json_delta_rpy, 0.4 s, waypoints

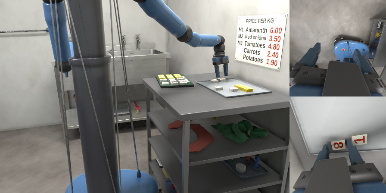R 423 -720 868, -14 -12 -98, -35 93 -7, 53. L 450 293 883, 0 0 -100, 0 -100 0, 94. Base. Camera -1142 -297 1216, 95 6 -30, 5 -100 -3

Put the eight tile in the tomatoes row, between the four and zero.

{"right": {"position": {"x": 0.6, "y": -0.3, "z": -20.9}, "rotation": {"roll": -0.1, "pitch": -0.1, "yaw": 0.0}, "grip": 0.35}, "left": {"position": {"x": -0.1, "y": 0.1, "z": 0.0}}}
